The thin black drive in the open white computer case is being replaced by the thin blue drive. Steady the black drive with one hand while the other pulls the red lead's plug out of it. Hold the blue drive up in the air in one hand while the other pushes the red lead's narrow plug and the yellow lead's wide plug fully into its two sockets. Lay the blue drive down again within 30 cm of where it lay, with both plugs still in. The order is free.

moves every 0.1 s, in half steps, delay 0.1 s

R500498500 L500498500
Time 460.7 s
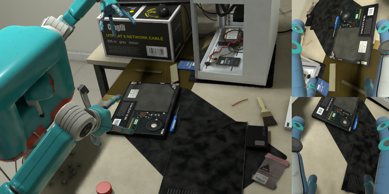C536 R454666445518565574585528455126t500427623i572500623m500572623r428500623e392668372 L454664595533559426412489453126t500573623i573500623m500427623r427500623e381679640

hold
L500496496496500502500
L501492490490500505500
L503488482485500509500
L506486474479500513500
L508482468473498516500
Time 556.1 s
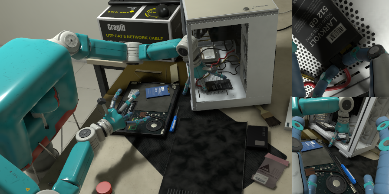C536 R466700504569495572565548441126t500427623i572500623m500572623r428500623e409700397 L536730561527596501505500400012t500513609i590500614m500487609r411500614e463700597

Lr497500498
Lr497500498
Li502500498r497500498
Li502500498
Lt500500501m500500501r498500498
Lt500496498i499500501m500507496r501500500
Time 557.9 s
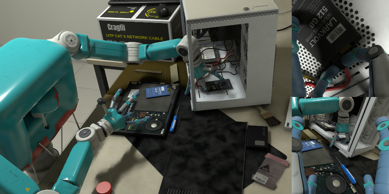C536 R466700504569495572565548441126t500427623i572500623m500572623r428500623e409700397 L536730561527596501505500400010t500511609i577500621m500488609r417500619e463700597

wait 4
L498496502
L498490502500500498500
L500482502t500490492i499500501m500517487
L500474500500500496500t500492494m500513490r498500498
L498472500t500494496m500511493
L498472500500500496500t500495496m500509494
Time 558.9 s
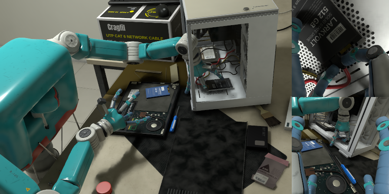C536 R466700504569495572565548441126t500427623i572500623m500572623r428500623e409700397 L536728562529596502505500400010t500511609i576500622m500488609r419500620e463700598

L498474500t500493495m500511492
L498476500498500498500t500492494m500513491
L498480500498500498500t500491493m500515489
L498484502500500498500t500489491m500517486r495500497
L498486502500500498500t500488490m500518484
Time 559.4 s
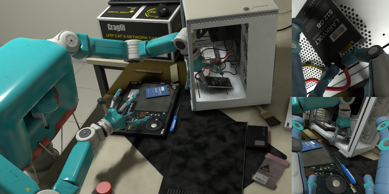C536 R466700504569495572565548441126t500427623i572500623m500572623r428500623e409700397 L536722561531595501505499400010t500511610i575500622m500489610r420500621e464698598

L500488502500500498500
L500492500t500487490m500520484
hold
L498496500
hold
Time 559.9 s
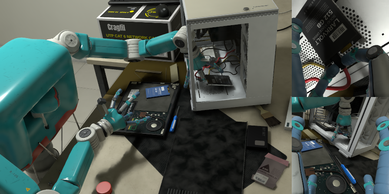C536 R466700504569495572565548441126t500427623i572500623m500572623r428500623e409700397 L536720561532595501505500400009t500511610i575500622m500489610r416500618e464697598

Rt500504500i496500500m500496500r504500500 L498496502
R500498504t500512500i488500500m500488500r512500500 L494494506502510498500
R502500506 L487492509502520498500
R504502508t500510499i490500499m500490499r510500499 L483490513502526498500
R504502508t500507499i490500499m500490499r510500499 L483490515504528498500
R504502508t500506500i489500500m500489500r511500500 L483490515504530498500
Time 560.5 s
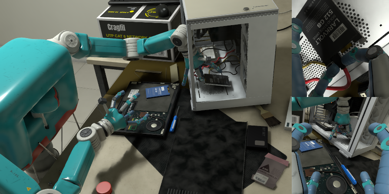C536 R467700505569495572565548441107t500440623i560500623m500560623r440500623e409700398 L534719563533594498492501400009t500511610i575500622m500489610r415500618e462697602

R504502508t500505500i488500500m500488500r512500500 L483488515504530498500
R505502510t500505500i487500500m500487500r513500500 L485490515504530498500
R505504510t500507500i488500500m500488500r512500500 L485490511504530496500
R505504510t500508500i488500500m500488500r512500500 L487492509502530496500
R505504510t500509500i488500500m500488500r512500500 L488494507502530496500
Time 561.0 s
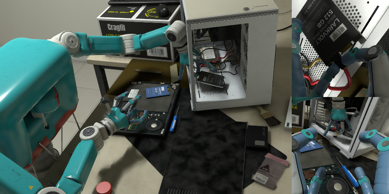C536 R468702508569495572565548441081t500449623i543500623m500543623r457500623e410702400 L530717567534594493464506407009t500511610i575500622m500489610r415500618e458695609

R507504510t500509500i489500500m500489500r511500500 L490496507504530496500
R505502512t500511500i495500500m500495500r505500500 L490496505504530496500
R505502510t500512500i496500500m500496500r504500500 L490496505502530496500
R505504510i499500500m500499500r501500500 L490496505502530496500
R507504512t500505499i488500497m500488497r512500497 L490496505502530496500
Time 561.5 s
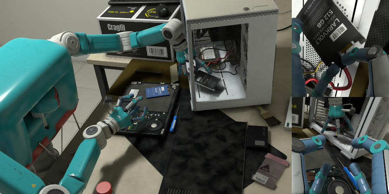C536 R470703511569495572565548441054t500464623i531500623m500531623r469500623e411703404 L527716568534593486439510421009t500511610i575500622m500489610r415500618e455694614

R507504512t500502500i499500500m500499500r501500500 L490494505502530494500
R505504510t500506499i492500498m500492498r508500498 L490496505502530494500
R505504510t500514496i485500494m500485494r515500494 L490496505502530496500
R505504510t500501501i503500501m500503501r497500501 L490496505504530496500
R507504510 L492496505504530496500
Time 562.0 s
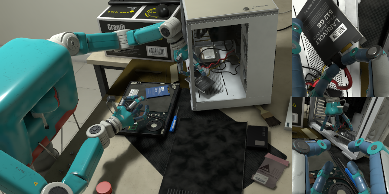C536 R472705514569495572565548441034t500474622i522500621m500522621r478500621e411704407 L525716569533592478420515442009t500511610i575500622m500489610r415500618e451693618

R505504512 L490496505502530496500
R505504512 L490496505502530496500
R505504510 L490496503502530496500
R505504510 L492494504502530494500
R507504512 L492494504502530494500
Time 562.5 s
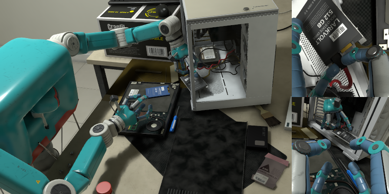C536 R475707517569495572565549441044t500471624i528500623m500528623r472500623e412706411 L522716570529591472407520468009t500511610i575500622m500489610r415500618e449692621

R507502512 L492496502500530496500
R505504510 L494496500498530496500
R505504510 L496496498498530496500
R505504510 L496494498498530496500
R505504512 L496494496498530496500
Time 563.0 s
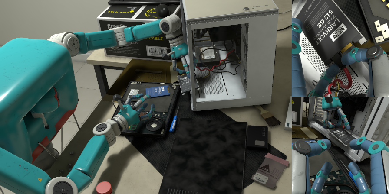C536 R477709520569495572565549441044t500471624i529500623m500529623r471500623e412707415 L521715570524590464403525496009t500511610i575500622m500489610r415500618e448691622

R505504510 L496494496498530496500
R505502508 L494496496498532496500
R505502508 L494496498498530496500
R503502510 L496496498498530496500
R504502508 L496494496498530498500
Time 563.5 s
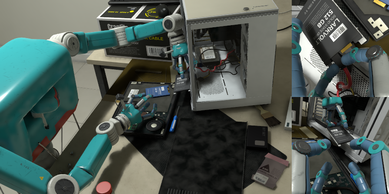C536 R479711523569495572565549441044t500471624i529500623m500529623r471500623e412709418 L520714569516589457407529524009t500511610i575500622m500489610r415500618e449691621

R504502506 L494494494496530498500
R504500506 L491494487496530498500
R502500506 L487492479496530500500
R502500506 L484488469496530504500
R502500506 L482488461496528508500
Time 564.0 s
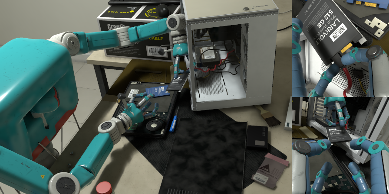C536 R480712525569495572565549441044t500471624i529500623m500529623r471500623e412710421 L518714566504587451419532549009t500511610i575500622m500489610r415500618e452691618

R502500504 L482490459494526508500
R502500504 L482490463494522508500
R502500504 L484490471496516506500
R502498504 L487492477498512504500
L493494488498508502500
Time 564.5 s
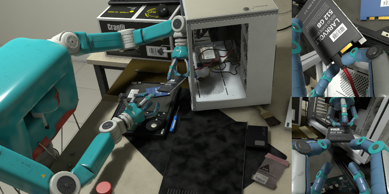C536 R481713526569495572565549441044t500471624i529500623m500529623r471500623e412710423 L513711555488584447429530564009t500511610i575500622m500489610r415500618e458691612

R498496502
hold
hold
R498498500
Re512484495
Re520472493
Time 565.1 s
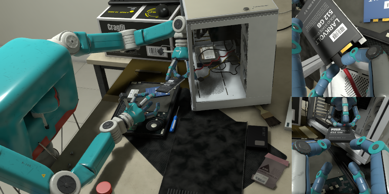C536 R481713526569495572565549441044t500471624i529500623m500529623r471500623e412710423 L512711554485584447431530566009t500511610i575500622m500489610r415500618e459691611

R506496506
R515494517
R524494530
R532494536
R534494536502500500500
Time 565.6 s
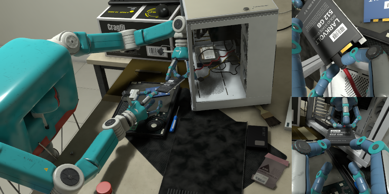C536 R484712530569495572565549441044t500471624i529500623m500529623r471500623e416706427 L512711554485584447431530566009t500511610i575500622m500489610r415500618e459691611

R530494530e503498548
R522496525
R517494521
R511498513
hold
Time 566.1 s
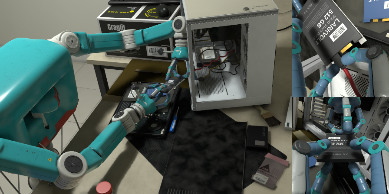C536 R492712538569494572565549442044t500471624i529500623m500529623r471500623e416706439 L512711554485584447431530566009t500511610i575500622m500489610r415500618e459691611

hold
hold
hold
Rt500505500i496500500m500496500r504500500
Rt500506500i495500500m500495500r505500500
Rt500506500i495500500m500495500r505500500
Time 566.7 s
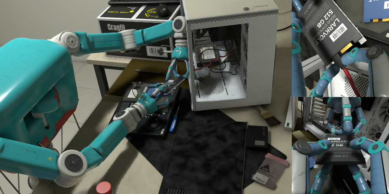C536 R493712538569494572564549442041t500473624i527500623m500527623r473500623e416706440 L512711554485584447431530566009t500511610i575500622m500489610r415500618e459691611

Rt500506500i495500500m500495500r505500500
Rt500506500i495500500m500495500r505500500
Rt500506500i495500500m500495500r505500500
Rt500506500i495500500m500495500r505500500
Rt500506500i495500500m500495500r505500500
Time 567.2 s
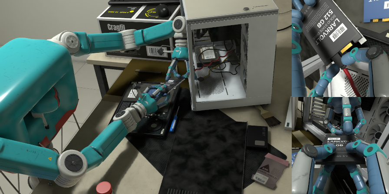C536 R493712538569494572565549442024t500482624i520500623m500520623r480500623e416706440 L512711554485584447431530566009t500511610i575500622m500489610r415500618e459691611

Rt500506500i495500500m500495500r505500500
Rt500506500i495500500m500495500r505500500
Rt500506500i494500500m500494500r506500500
Rt500503500i494500500m500494500r506500500
Rt500501499i494500500m500499500r501500500
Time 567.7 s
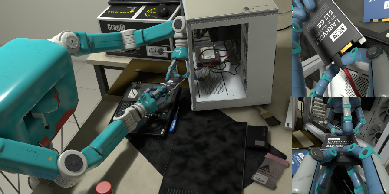C536 R493712538569494572565549442011t500489625i513500624m500514624r486500624e416706440 L512711554485584447431530566009t500511610i575500622m500489610r415500618e459691611

Ri494500499m500500499r500500499
Rt500513494i487500493m500485492r515500492
Rt500521487i476500483m500472482r528500482
R498496502t500526481i469500473m500465472r536500472
Rm500466473r534500473
Rt500524482i470500475m500467474r533500474
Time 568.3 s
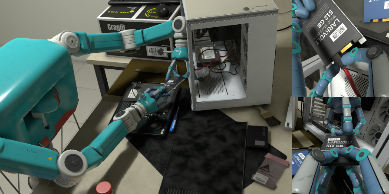C536 R493712538569494572564549442006t500492623i509500623m500512623r488500623e416706440 L512711554485584447431530566009t500511610i575500622m500489610r415500618e459691611

R498496500t500524483
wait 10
L500496502e500492504
L504496506e502486506
L505496508e504484506
L507496510e504484506
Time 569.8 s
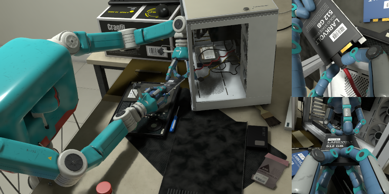C536 R493712539569494572564549442006t500492623i509500623m500512623r488500623e416706441 L513711554485583447432530567009t500512611i575500622m500489610r415500618e459690612

Ri470500474m499467474 L505496508
Rm499467474 L505496508500500500500
Rm499467474 L505496508
Rm499467474 L507496508
Rm498467474 L507496508
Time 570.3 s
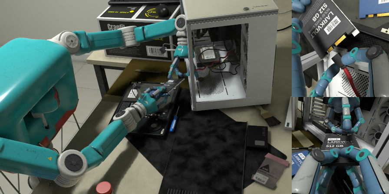C536 R493712538569494572564549442006t500492623i509500623m500512623r488500623e416706440 L515711557485583447431529566009t500511610i575500622m500489610r415500618e460687612

Rt499523483m498467474 L505496508
Rt499523483m498467474
Rt499523483m498467474
Rt499523483m498467474
Rt499523483m498467474
Rt499523483m498467474 L500498502502498500500
Rt499523483m498467474 L502500506504490500500
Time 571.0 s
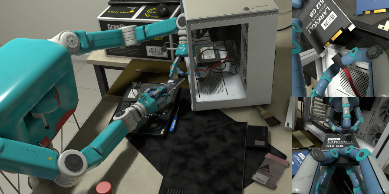C536 R493712538569494572564549442006t500492623i509500623m500512623r488500623e416706440 L516711558485584447431529566009t500511610i575500622m500489610r415500618e460687612

Rt499523483m498467474 L503502510504480502500
Rt499523483m498467474 L505502512506472504500
Rt499523483m498467474 L507504514508468504500
Rt499523483m498467474 L509504517508468504500
Rt499523483m498467474 L507504516508468506500
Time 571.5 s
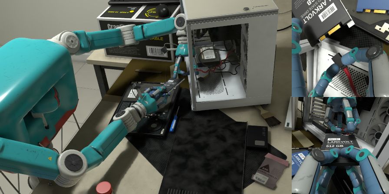C536 R493712538569494572564549442006t500492623i509500623m500512623r488500623e416706440 L518712561493586449418524553009t500511610i575500622m500489610r415500618e458686615

Rt499523484i470501474m498467474r533501474 L507504512508466506500
Rt499523484i470501474m498467474r533501474 L507504510506466506500
Rt499523484i470501474m497467474r533501474 L508502506506468506500
Rt499523484i470501474m497467474r533501474 L506500502504468506500
Rt499523484i470501474m497467474r533501474 L504500498504468508500
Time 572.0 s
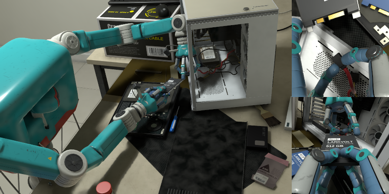C536 R493712538569494572564549442006t500492623i509500623m500512623r488500623e416706440 L521714564502589454404515525009t500511610i575500622m500489610r415500618e456686617

Rt499523484i470501474m497467474r533501474 L504502498504468508500
Rt499523484i470501474m497467474r533501474 L506502498504466508500
Rt499523484i470501474m497467474r533501474 L504502500504466508500
Rt499523484i470501474m497467474r533501474 L504500498504468508500
Rt499523484i470501474m497467474r533501474 L506500498504468508500
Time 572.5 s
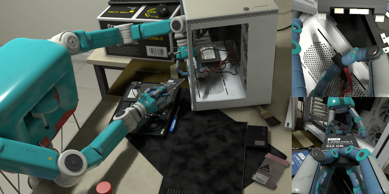C536 R493712538569494572564549442006t500492623i509500623m500512623r488500623e416706440 L523715564508591459400507494009t500511610i575500622m500489610r415500618e456686617

Rt499523484i470501474m497467474r533501474 L506500498502468508500
Rt499523484i470501474m497467474r533501474 L504500498502468508500
Rt499523484i470501474m497467474r533501474 L504500498504468508500
Rt499523484i470501474m497467474r533501474 L506502498504466508500
Rt499523484i470501474m497467474r533501474 L504502498504466508500
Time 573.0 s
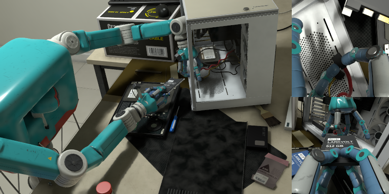C536 R493712538569494572564549442006t500492623i509500623m500512623r488500623e416706440 L524716564512593465407499464009t500511610i575500622m500489610r415500618e457686616

Rt499523484i470501474m497467474r533501474 L504500498504468508500
Rt499523484i470501474m497467474r533501474 L506500498504468508500
Rt499523484i470501474m497467474r533501474 L506502496502466508500t500486488
Rt499523484i470501474m497467474r533501474 L504504494502466506500
Rt499523484i470501474m497467474r533501474 L504504492502466504500
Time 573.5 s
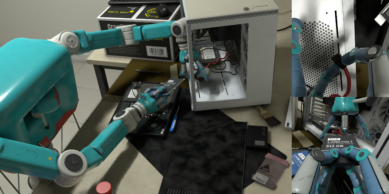C536 R493712538569494572564549442006t500492623i509500623m500512623r488500623e416706440 L526718563515595472423493436009t500511610i575500622m500489610r415500618e459686614

Rt499523484i470501474m497467474r533501474 L507504490500466504500
Rt499523484i470501474m497467474r533501474 L507504490500468504500
Rt499523484i470501474m497467474r533501474 L505506490500466504500
Rt499523484i470501474m497467474r533501474 L505504490500466502500
Rt499523484i470501474m497467474r533501474 L507504490502466502500
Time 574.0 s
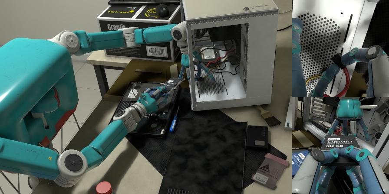C536 R493712538569494572564549442006t500492623i509500623m500512623r488500623e416706440 L528720561518596478449490415009t500511610i575500622m500489611r415500618e461688611

Rt499523484i470501474m497467474r533501474 L507504488502466504500e511498487
Rt499523484i470501474m497467474r533501474 L507510488502466502500e509502487
Rt499523484i470501474m497467474r533501474 L507514488504468500500
Rt499523484i470501474m496467474r533501474 L505518486508472500500
Rt498523484i470501474m496467474r533501474 L505518486510474499500
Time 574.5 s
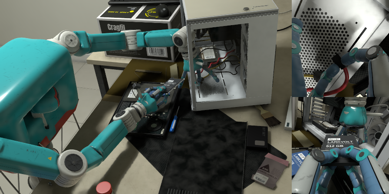C536 R493712538569494572564549442006t500492623i509500623m500512623r488500623e416706440 L531723558522597487478491403009t500511610i575500622m500489611r415500618e463689607

Rt498523484i470501474m496467474r533501474 L503516490508480496500
Rt498523484i470501474m496467474r533501474 L500512494506486498500
Rt498523484i470501474m496467474r533501474 L500504496
Rt498523484i470501474m496467474r533501474
Rt498522484i470501474m496467474r533501474
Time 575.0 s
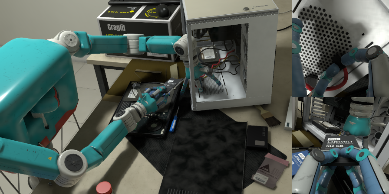C536 R493712538569494572564549442006t500492623i509500623m500512623r488500623e416706440 L532728555524597497495498400009t500511610i575500622m500489611r415500618e465691602

Rt498522484i470501474m496467474r533501474 L498496500500498498500
Rt498522485i470501474m496467474r533501474
Rt498522485i470501474m496467474r533501474 L498496502500500500500
Rt498522485i470501474m496467474r533501474
Rt498522485i470501474m496467474r533501474
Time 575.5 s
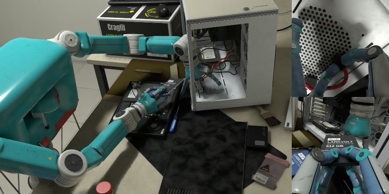C536 R493712538569494572564549442006t500492623i509500623m500512623r488500623e416706440 L532728555524597497495498400009t500511610i575500622m500489611r415500618e465691602

Rt498522485i470501474m496467474r533501474 L500500500
Rt498522485i470501474m496467474r533501474 L500504498502500500500
Rt498522485i470501474m496467474r533501474 L500506498504500500500t500487489m500520481
Rt498522484i470501474m496467473r533501473 L500506498
Rt498522484i470501474m496467473r533501473 L498496500
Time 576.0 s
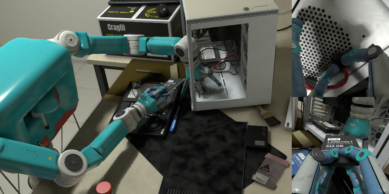C536 R493712538569494572564549442006t500492623i509500623m500512623r488500623e416706440 L532729555524597499495500400009t500511610i575500622m500489611r415500618e465692601

Rt498522485i470501474m496467474r533501474
Rt498522485i470501474m496467474r533501474
Rt498522485i470501474m496467474r533501474
Rt498522485i470501475m496467474r533501474
Rt498522485i470501475m496467474r533501474
Rt498522485i470501475m496467474r533501474 Lm500519483
Rt498522485i470501475m496467474r533501474 Lt500494496m500510493
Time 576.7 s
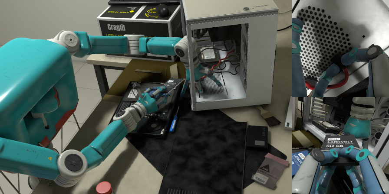C536 R493712538569494572564549442006t500492623i509500623m500512623r488500623e416706440 L532729555524597499495500400009t500511610i575500622m500489610r415500618e466692601

Rt498522485i470501475m496467474r533501474 Lt500501500m500501500
Rt498522485i471501475m496467474r533501474 Lt500502500m500499500
Rt498522485i471501475m496467474r533501474 Lt500503500m500497500
Rt498522485i471501475m496467474r533501474 Lt500504499m500496499
Rt498522485i471501475m496467474r533501474 L500498500t500506500i507500496m500493500r496500497
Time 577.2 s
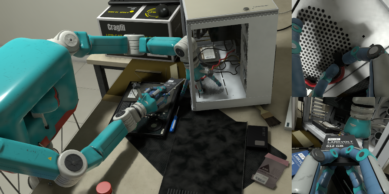C536 R493712538569494572564549442006t500492623i509500623m500512623r488500623e416706440 L532729555524597499495500400014t500514611i575500622m500487611r415500618e466692601

Rt498522485i471501475m496467474r533501474 Li512500494r495500496
Rt498522485i471501475m496467474r533501474 Li514500492r491500493
Rt498522485i471501475m496467474r533501474 Li511500493
Rt498522485i471501475m495467474r533501474 Li506500495
Rt498522485i471501475m495467474r533501474 Li505500496
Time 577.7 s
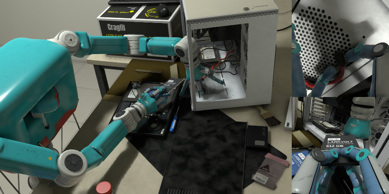C536 R493712538569494572564549442006t500492623i509500623m500512623r488500623e416706440 L532729555524597499495500400025t500519611i588500615m500481611r410500614e466692601

Rt498522485i471501475m495467474r533501474 Li505500496
Rt498522485i471501474m495467473r533501473 Li504500497r497500497
Rt498522485i471501474m495467473r533501473 Li503500497r497500497
Rt498522485i471501474m495467473r533501473 Li503500497
Rt498522485i471501475m495467474r533501474 Li503500497
Rt498522485i471501475m495467474r533501474
Rt498522485i471501475m495467474r533501473 Li504500497
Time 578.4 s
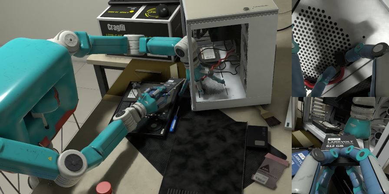C536 R493712538569494572564549442006t500492623i509500622m500512623r488500623e416706440 L532729555524597499495500400026t500520611i591500613m500480611r409500613e466692601

Rt498522485i471501475m495467474r533501474
Rt498522485i471501475m495467474r533501474 L494484502500502500500
Rt498522485i471501475m495467474r533501474 L490466503500504500500i503500497
Rt498522485i471501475m495467473r533501473 L488458507500512500500i503500497
Rt498522485i471501475m495467473r533501473 L487464513500524500500
Rt498522485i471501475m495467473r533501473 L485470519500530500500i502500498
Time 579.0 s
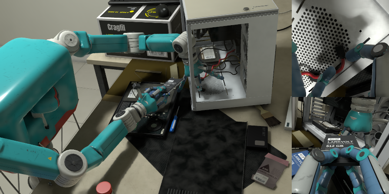C536 R493712538569494572565549442006t500492623i509500622m500512623r488500623e416706440 L531723556524597498490500400026t500520611i594500611m500480611r409500613e466689603

Rt498522485i471501475m495467473r533501473 L487472519500530500500
Rt498522485i471501475m495467473r533501473 L487472517500528500500
Rt498522485i471501475m495467473r533501473 L489476515500526500500i502500498
Rt498522485i471501475m495467473r533501473 L491480511500520500500
Rt498522485i471501475m495467473r533501473 L493482510500516500500i502500498
